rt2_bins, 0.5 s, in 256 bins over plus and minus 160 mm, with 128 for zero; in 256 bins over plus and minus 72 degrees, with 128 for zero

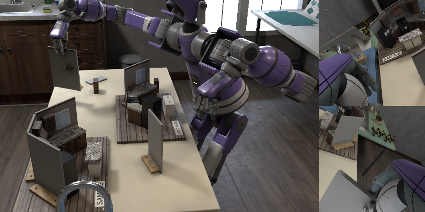R 481 -454 271, 0 0 -100, 80 60 0, 1, tips 16 37 124, 24 54 125, 5 53 125, -10 38 59. L 346 424 288, 1 0 -100, -99 17 -1, 21, tips 15 -29 124, 24 -65 125, 6 -64 125, -10 -40 66. Base. Camera 1062 1201 831, -51 -74 -44, -83 56 1

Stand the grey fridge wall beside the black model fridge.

0 146 169 134 128 128 180 255 128 128 128 128 128 128 128 128 128 128 128 128 128 128 128 128 128 128 199 128 128 128 128 128 128 128 128 128 128 128 128 128 128 128
